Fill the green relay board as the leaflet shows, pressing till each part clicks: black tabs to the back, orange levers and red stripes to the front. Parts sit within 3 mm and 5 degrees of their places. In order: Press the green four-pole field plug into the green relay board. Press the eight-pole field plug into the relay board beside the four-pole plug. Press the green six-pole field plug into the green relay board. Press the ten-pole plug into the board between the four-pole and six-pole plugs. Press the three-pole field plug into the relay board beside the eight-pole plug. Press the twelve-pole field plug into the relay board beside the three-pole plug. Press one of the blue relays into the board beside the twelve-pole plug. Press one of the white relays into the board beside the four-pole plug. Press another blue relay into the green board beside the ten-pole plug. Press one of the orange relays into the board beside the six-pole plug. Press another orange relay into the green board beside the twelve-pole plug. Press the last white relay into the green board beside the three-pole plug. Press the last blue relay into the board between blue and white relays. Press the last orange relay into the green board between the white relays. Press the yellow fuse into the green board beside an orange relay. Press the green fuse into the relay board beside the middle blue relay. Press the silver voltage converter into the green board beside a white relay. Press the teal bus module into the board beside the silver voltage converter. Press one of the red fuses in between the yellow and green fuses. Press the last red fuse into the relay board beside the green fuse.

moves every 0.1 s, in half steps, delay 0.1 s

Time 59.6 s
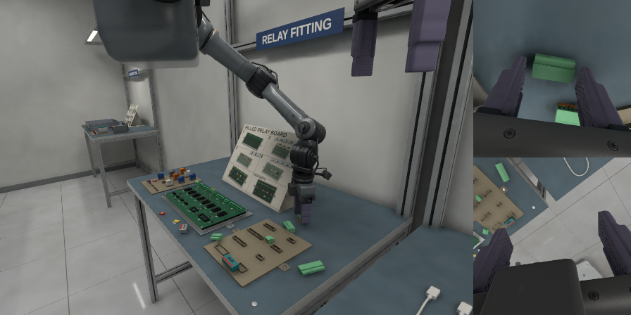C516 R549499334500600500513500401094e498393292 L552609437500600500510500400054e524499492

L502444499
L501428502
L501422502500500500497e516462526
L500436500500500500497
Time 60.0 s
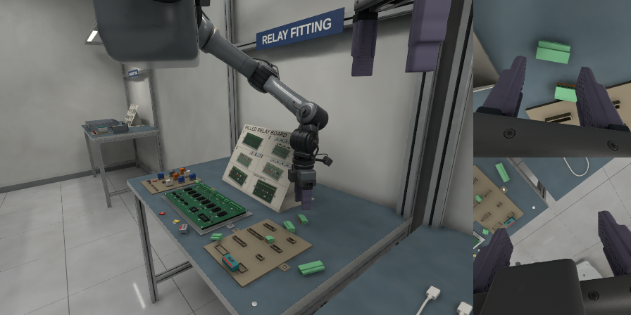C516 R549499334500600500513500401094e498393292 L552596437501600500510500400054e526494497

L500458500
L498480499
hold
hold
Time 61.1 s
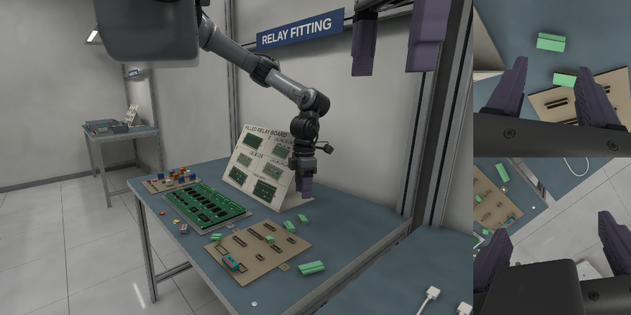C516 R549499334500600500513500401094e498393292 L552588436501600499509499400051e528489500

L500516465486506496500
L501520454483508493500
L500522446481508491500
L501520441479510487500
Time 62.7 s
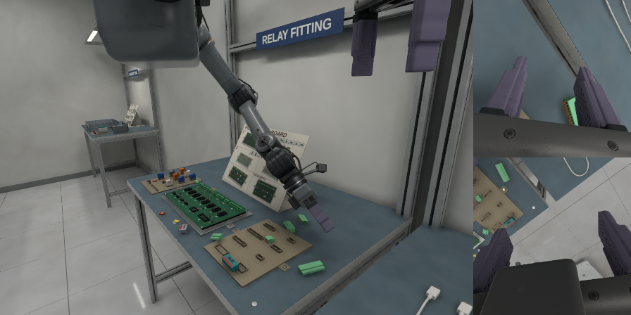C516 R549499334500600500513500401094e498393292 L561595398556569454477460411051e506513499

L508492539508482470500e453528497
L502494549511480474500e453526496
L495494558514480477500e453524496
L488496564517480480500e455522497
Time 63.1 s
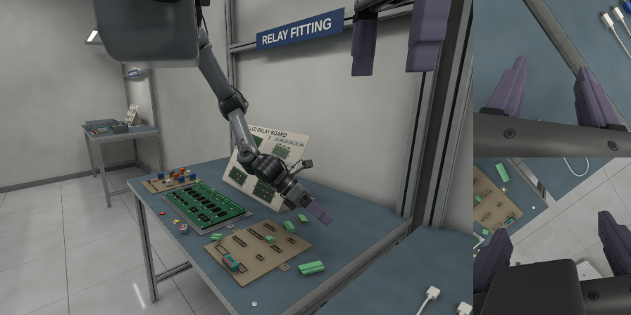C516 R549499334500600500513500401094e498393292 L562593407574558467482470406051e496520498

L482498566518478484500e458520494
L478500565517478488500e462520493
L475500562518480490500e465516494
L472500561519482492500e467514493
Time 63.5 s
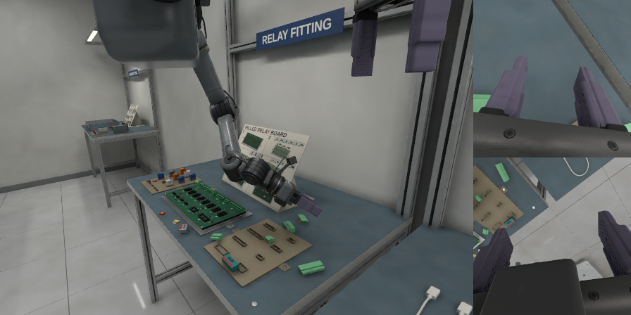C516 R549499334500600500513500401094e498393292 L558593421584553487494484401051e487524498

L471502557515484495500e471510494
L473502550513486496500e475508495
L477502541511488497500
L482500531510490499500
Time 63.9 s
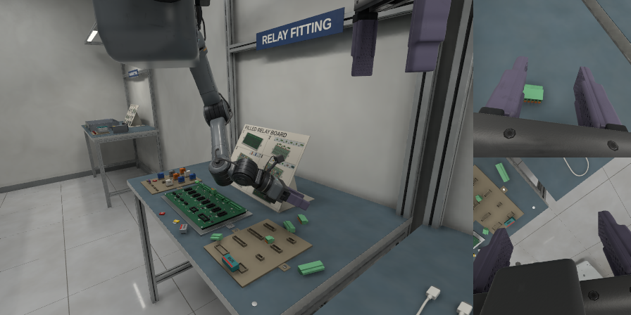C516 R549499334500600500513500401094e498393292 L552593433586550502505496400051e480526498

L487500521506492500500
L493500511
L497500505502498499500
hold
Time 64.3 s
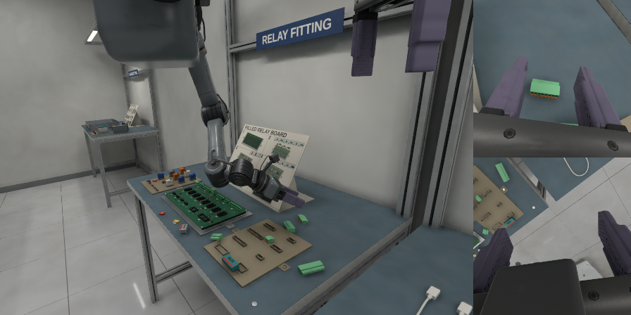C516 R549499334500600500513500401094e498393292 L549593437586550508509500400051e478527497

hold
L499510498
L499522498
L499534498
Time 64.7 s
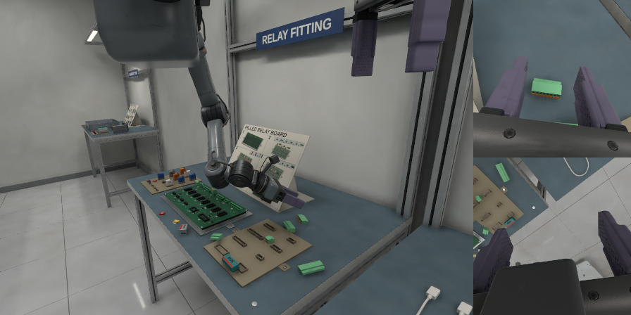C516 R549499334500600500513500401094e498393292 L549595437586550509510500400051e478527496

L500542500
L500534500
L499522498
L500512500
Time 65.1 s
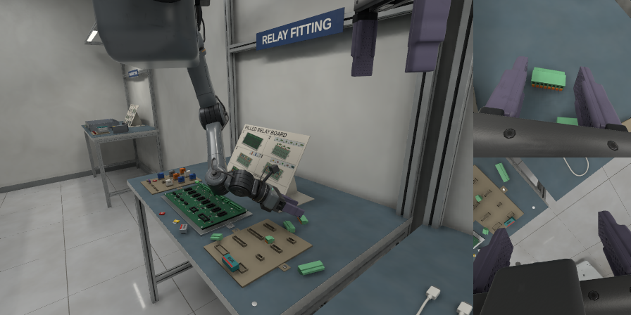C516 R549499334500600500513500401094e498393292 L549602436586550509510500400051e477528492

hold
hold
L502504499
L504510501
L509516501
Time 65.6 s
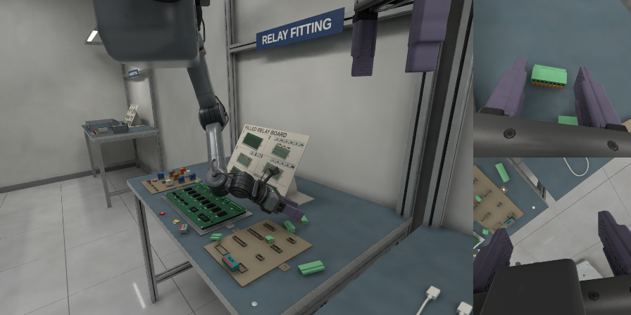C516 R549499334500600500513500401094e498393292 L549604437586550509510500400051e476529491

L513520500
L513520500
L509518501
L507514502
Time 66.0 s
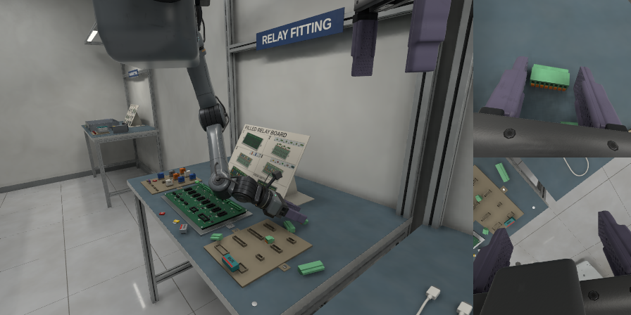C516 R549499334500600500513500401094e498393292 L552608437586550509510500400051e477529489

L504508501498502501460
L502502499498502501460
L500500500500500500460
hold
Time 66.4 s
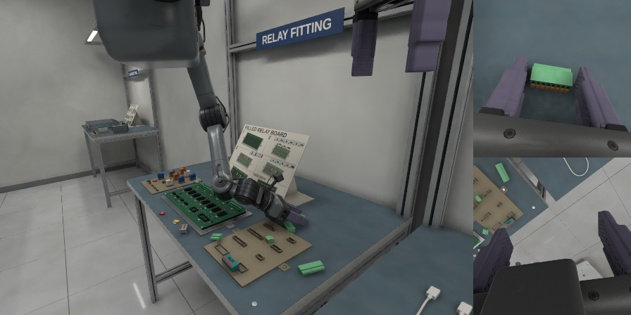C516 R549499334500600500513500401094e498393292 L553610437586550508509499400051e477529488

L500500500500500500490
L500500500500500500490
L500498500501500502490
L500490500
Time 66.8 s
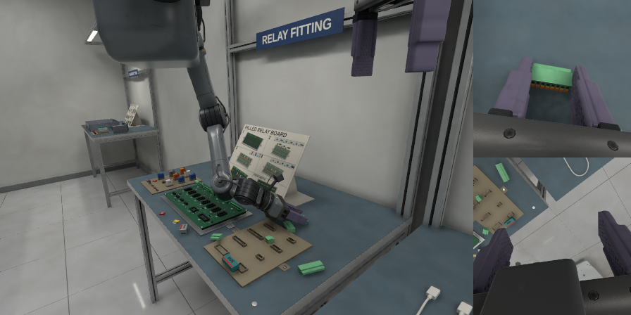C516 R549499334500600500513500401094e498393292 L553610437586550508509500400042e477529488

L497478503
L478466511495500506500
L454458522491498513500
L426462537484498524500
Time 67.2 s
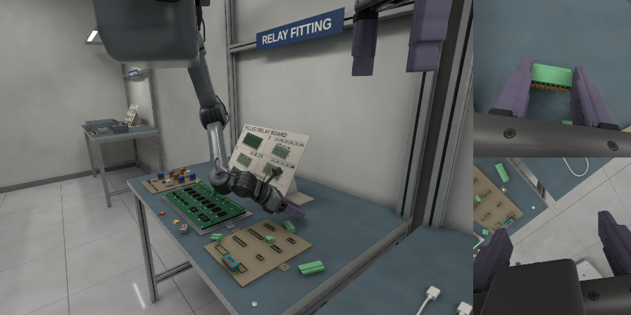C516 R549499334500600500513500401094e498393292 L549604438584554507509498400042e477528494

L399472545479498534500e467464612
L383478554478496538500e460450617
L379484556475494543500
L381490555475492547500
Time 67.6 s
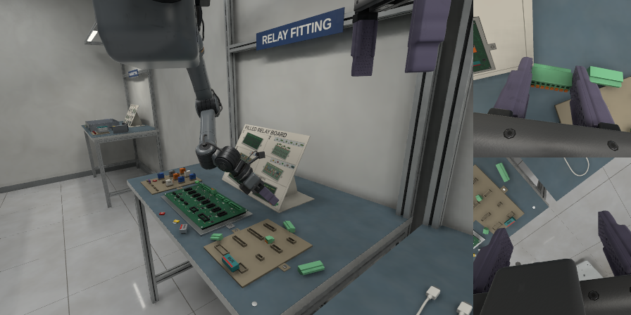C516 R549499334500600500513500401094e498393292 L526597449567574499514485402042e470520517

L383494556475492549500
L401496551479492548500
L419498543482492545500
L430498538484492545500e501434550
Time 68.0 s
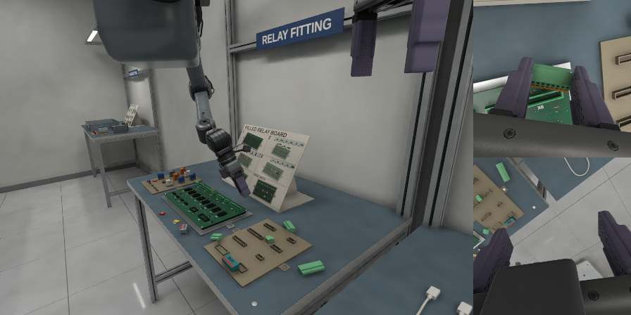C516 R549499334500600500513500401094e498393292 L503596460538592488528477407042e460503539

L436500536487490546500e515450535
L447504537489490547500
L452506535489490547500
L457506536490490549500
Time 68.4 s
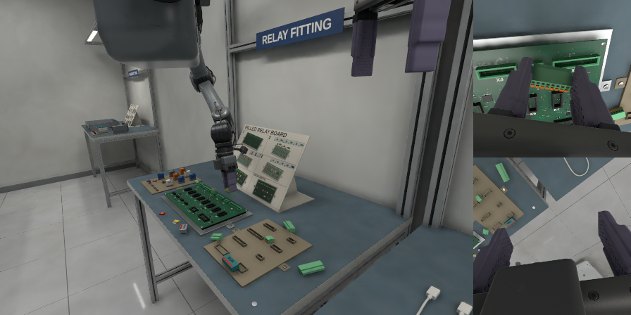C516 R549499334500600500513500401094e498393292 L491596468508598480541479411042e461492547

L460512539490488557500
L465522542491486567500
L476520532494488556500
L489516518498492536500
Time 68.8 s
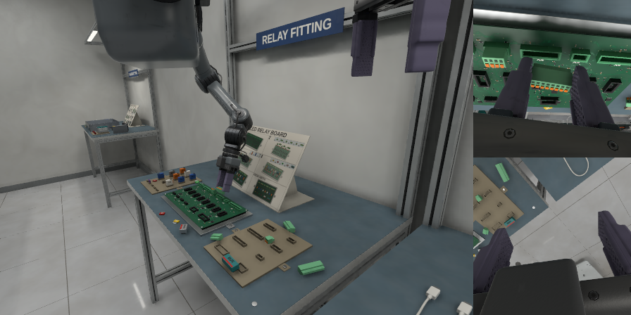C516 R549499334500600500513500401094e498393292 L482599476469591472555493417042e468493546

L494512508501496516500
L499504502500498506500
hold
hold
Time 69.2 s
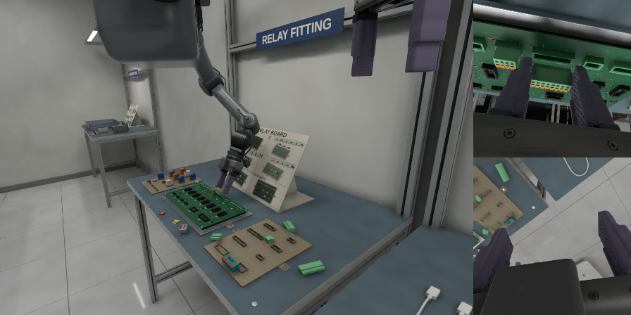C516 R549499334500600500513500401094e498393292 L481600478459586470558499419042e472496543

L502504499
L500508500
L500514500501500502500
L500516500
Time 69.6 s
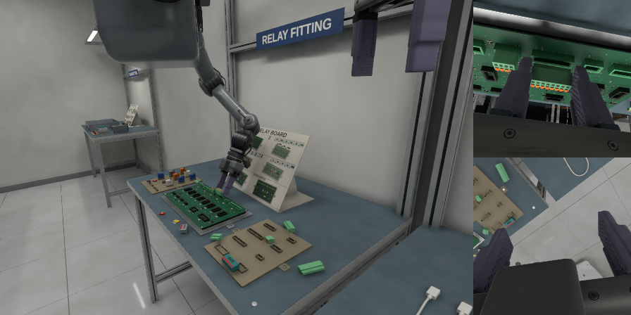C516 R549499334500600500513500401094e498393292 L481602478459586470558500419042e472496543

L501516502
L500516500
L500520500
L500518500
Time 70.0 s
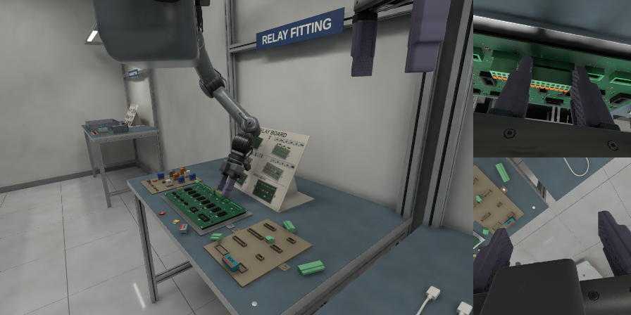C516 R549499334500600500513500401094e498393292 L481604478458585470558500419042e473498541

L500512500
hold
L500506500
L500500500
L500498500
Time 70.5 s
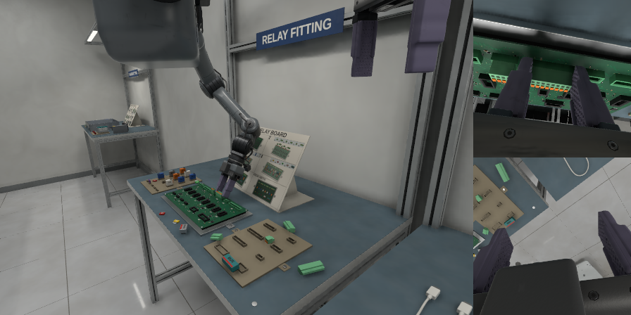C516 R549499334500600500513500401094e498393292 L481605478458586470558500419042e473498541

hold
hold
L500498500498500501510
L500498500498500501509
hold
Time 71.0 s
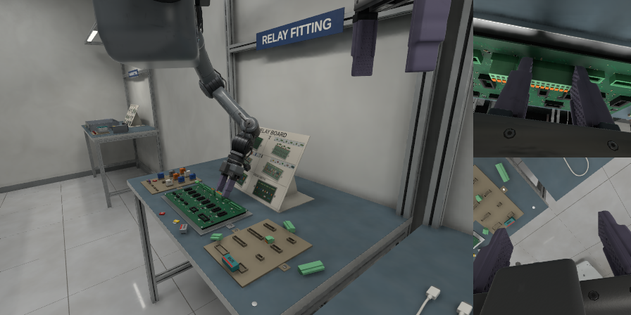C516 R549499334500600500513500401094e498393292 L481605478459586470558500419042e473498541

hold
hold
hold
L502496501
L505488503
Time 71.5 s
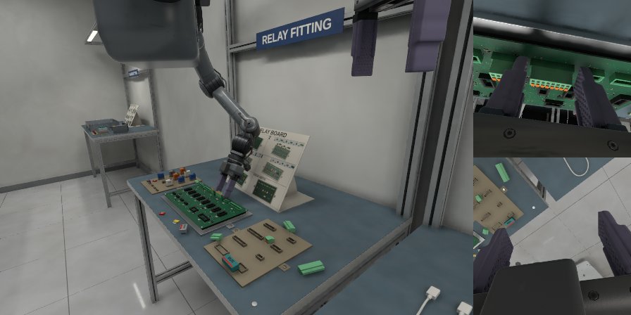C516 R549499334500600500513500401094e498393292 L481604478458586470558500419051e473498541

L507476502502498499500
L510464499
L512464478505494494497
L506474444507488488500
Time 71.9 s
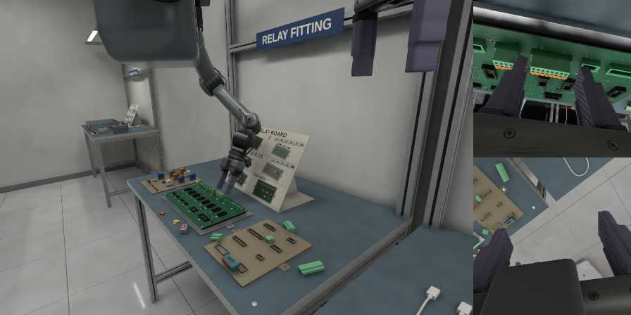C516 R549499334500600500513500401094e498393292 L483599478459586470559500419051e473496543

L496486411509482483500
L494496391512478478500
L494504383511476474494
L493508381511476474500e493558448
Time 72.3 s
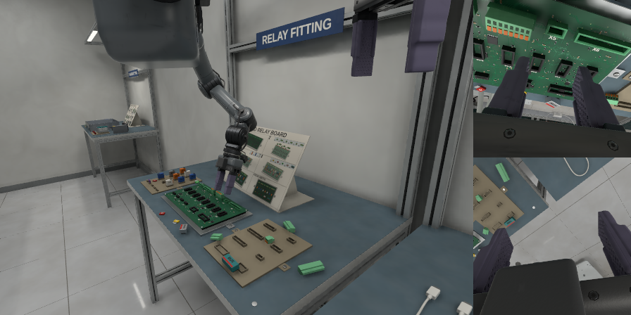C516 R549499334500600500513500401094e498393292 L483595460474593473569498427048e471500540

L494512383511476474500e492564438
L496514382509476474500e485564431
L493518387507476475500e496556430
L494522391507476475500e525546425
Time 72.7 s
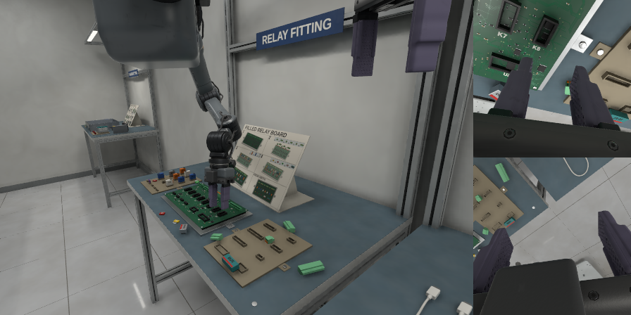C516 R549499334500600500513500401094e498393292 L482598434498597477580488441042e469514526

L495520414506480479500e549534427
L497514442504488484500
L501510470501494491500
hold
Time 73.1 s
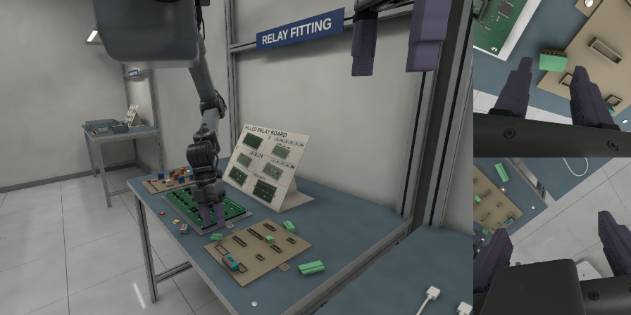C516 R549499334500600500513500401094e498393292 L480602414515597483585478452042e476522511

L499502498
hold
hold
L502504501502500499500
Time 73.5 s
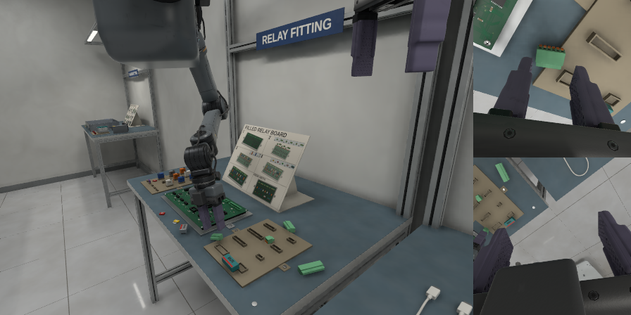C516 R549499334500600500513500401094e498393292 L481603413517597483585477453042e478523509

L503508503502498499500
L503516503502498501500
L506524505502498501500
L504526501
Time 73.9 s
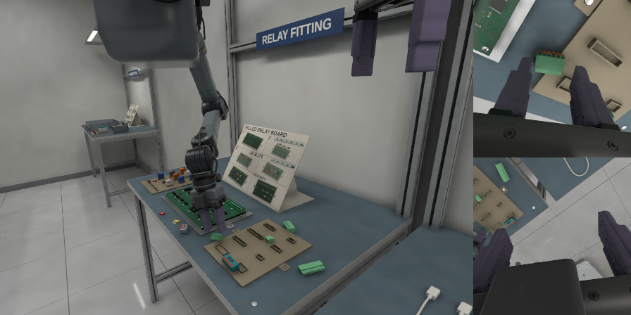C516 R549499334500600500513500401094e498393292 L481605414516597485586478453042e477523508

L504526499502500499500
L502518499
L499510498500500500460
L500506500
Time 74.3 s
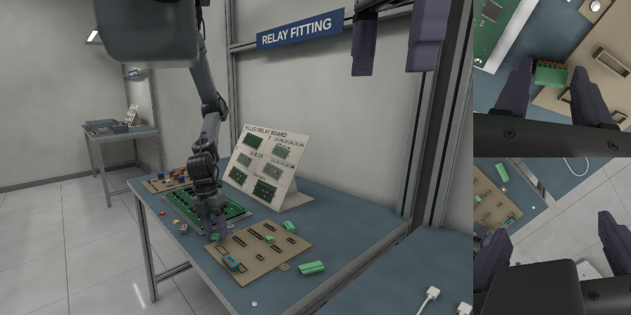C516 R549499334500600500513500401094e498393292 L482610414517598486586478453042e477524506

hold
hold
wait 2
L500498500
L500490500
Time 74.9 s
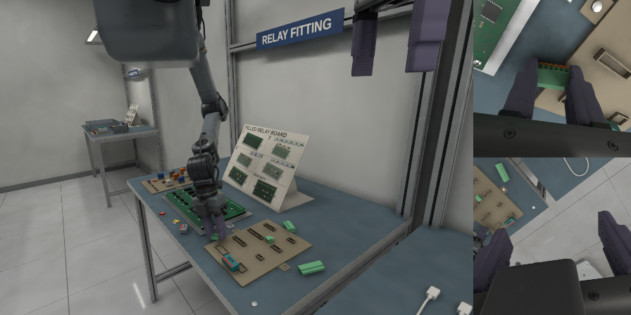C516 R549499334500600500513500401094e498393292 L482611414517598486586478454031e477524506

L499478504500498500500
L494462521501494502500
L486452542501490504500
L473454575502482506500
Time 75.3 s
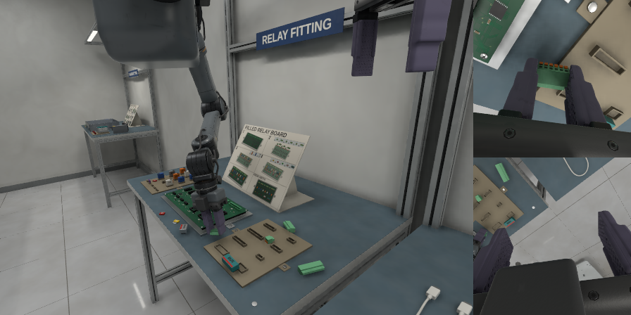C516 R549499334500600500513500401094e498393292 L481605415516598486587479455031e476523509

L466460600500472508500
L464468615503468510500
L466474621503466510500
L470484622503464510500
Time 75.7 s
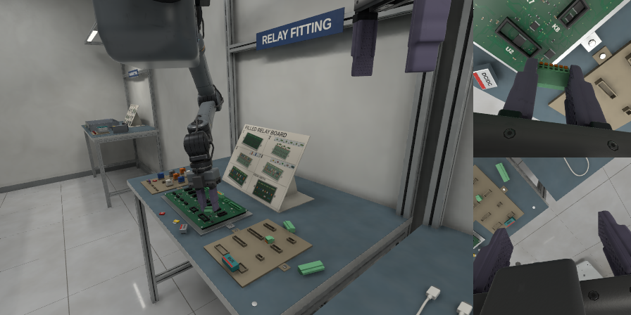C516 R549499334500600500513500401094e498393292 L475596436513599490595485472031e470513527

L480492625505462511500
L492498626505458511500
L507502627505454511500e466420554
L527508622507454510500e491434540
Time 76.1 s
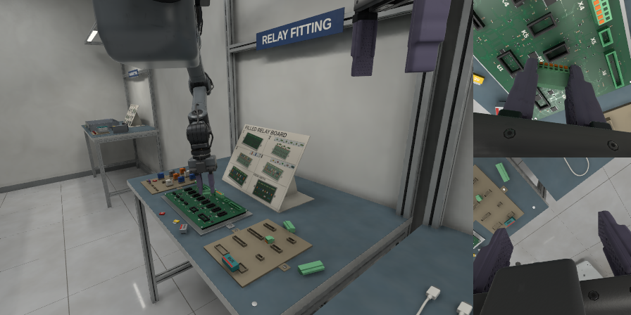C516 R549499334500600500513500401094e498393292 L470594463507600496600493502031e458495545

L546514616507452510500e505454524
L561526603509452510500e519478513
L570538592511454507500
L565548570508462506500
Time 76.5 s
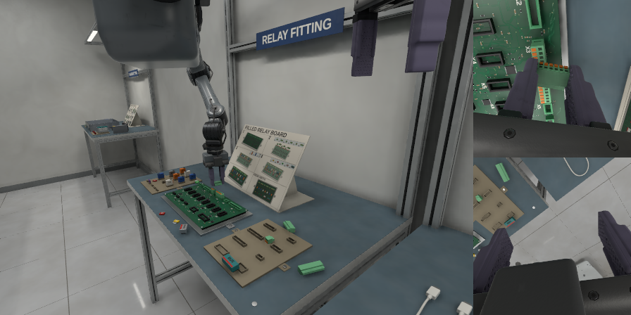C516 R549499334500600500513500401094e498393292 L479597489500600503593499537031e458484551

L551550551506470505500
L532540530505482503500
L514526512502494501500
L505514503
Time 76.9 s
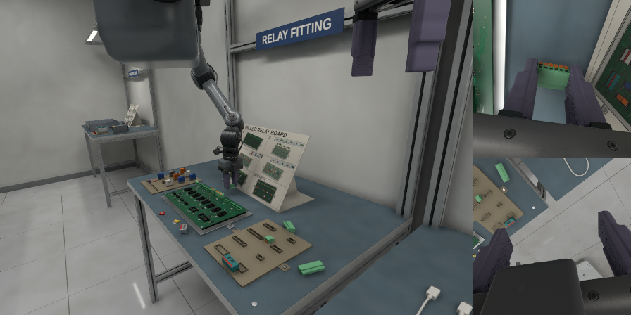C516 R549499334500600500513500401094e498393292 L491607501495600507582500557031e463489549

hold
hold
hold
L500502500
L500506500
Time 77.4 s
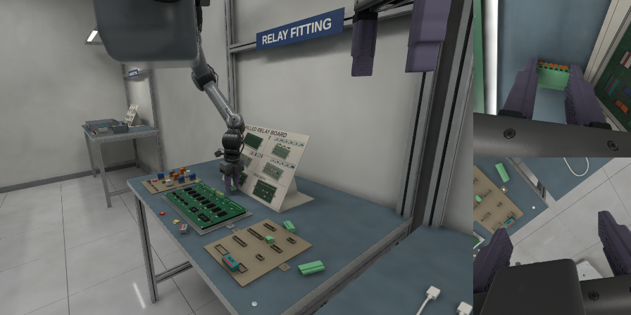C516 R549499334500600500513500401094e498393292 L491609502495600507582500558031e463490548

L500510500
L500512500
L498510501
L498506501500500500510
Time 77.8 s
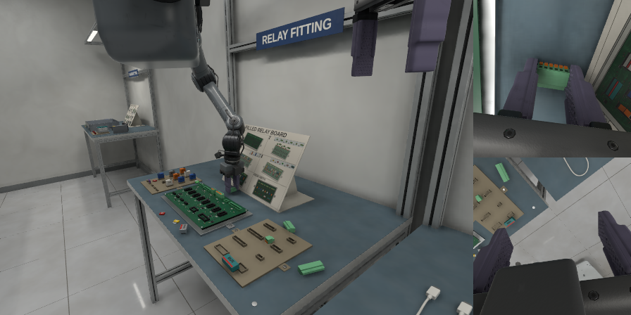C516 R549499334500600500513500401094e498393292 L491611502495600507582500558031e463491547

L500502500500500500509
hold
hold
L500498500
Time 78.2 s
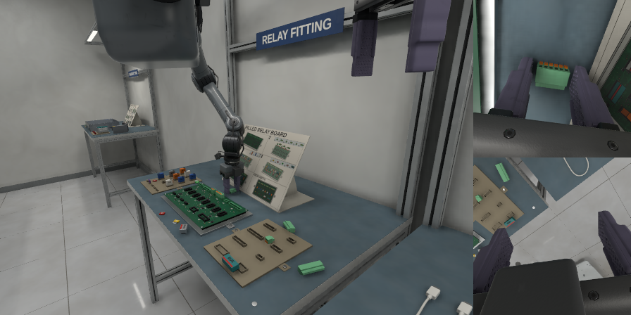C516 R549499334500600500513500401094e498393292 L491612502495600507582500558041e463492547

L500490500
L500480500
L502466499498506499500
L502458499494518495500
